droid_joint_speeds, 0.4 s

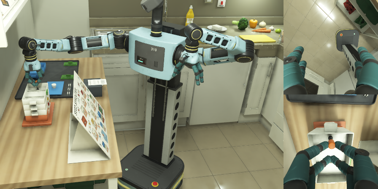R joints 79 46 -52 53 -114 110 47, 563 -438 180, -3 3 -100, -69 73 4, 10, tips 19 -11 130, 19 15 130, -19 5 130, -19 -5 130. L joints 34 110 8 132 -47 108 -50, 260 309 325, 0 0 -100, -8 -100 0, 112, tips 19 66 131, 19 -66 131, -19 -66 131, -19 66 131. Torso joints 703. Base. Camera 1446 802 927, -74 -46 -49, -55 83 4

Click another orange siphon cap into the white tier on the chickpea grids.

[0.03, -0.09, -0.02, -0.22, 0.00, -0.01, -0.10, 1.00, 0.000, 0.000, 0.000, 0.000, 0.000, 0.000, 0.000, 0.000, 0.000, 0.000, 0.000, 0.000, 0.00, 0.00, 0.00, 0.00, 0.00, 0.00, 0.00, 0.00, 0.000, 0.000, 0.000, 0.000, 0.000, 0.000, 0.000, 0.000, 0.000, 0.000, 0.000, 0.000, 0.000, 0.000, 0.000, 0.000]
